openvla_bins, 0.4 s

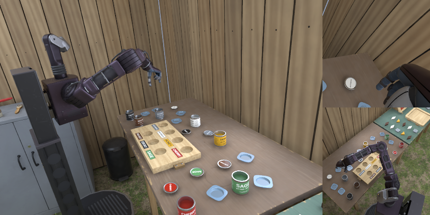R -37 -150 1285, 13 92 36, 70 -34 63, 45, tips 13 0 104, 13 79 105, 5 37 62, -8 33 56, -18 33 50. Base. Camera 1374, -12 -92 -36

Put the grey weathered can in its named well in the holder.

135 180 148 128 128 128 139 128 128 128 128 127 128 128 128 128 128 128 128 128 128 128 128 128 128
